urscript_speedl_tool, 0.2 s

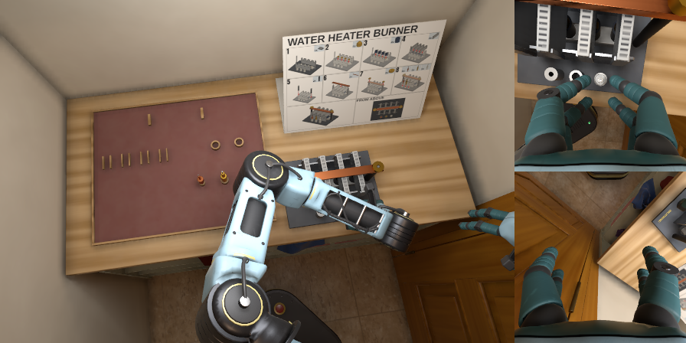R 515 836 110, 0 100 0, -74 0 67, 112, tips 19 -66 131, 19 66 131, -19 66 131, -19 -66 131. L 268 996 205, -10 92 38, 97 0 25, 24, tips 19 20 131, 19 -20 131, -19 -20 131, -19 20 131. Base. Camera 1077, 0 95 30, 100 0 0

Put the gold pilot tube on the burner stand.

speedl(in_tool([0.000, 0.000, 0.000, 0.00, 0.00, 0.00]), a=5) # right
rq_move(0) # right
set_thumb([0.000, 0.000, 0.000]) # right
set_index([0.000, 0.000, 0.000]) # right
set_middle([0.000, 0.000, 0.000]) # right
set_ring([0.000, 0.000, 0.000]) # right
speedl(in_tool([-0.003, 0.001, -0.005, 0.00, 0.00, 0.00]), a=5) # left
rq_move(202) # left
set_thumb([0.000, 0.000, 0.000]) # left
set_index([0.000, 0.000, 0.000]) # left
set_middle([0.000, 0.000, 0.000]) # left
set_ring([0.000, 0.000, 0.000]) # left
set_base([0.000, 0.000, 0.00])
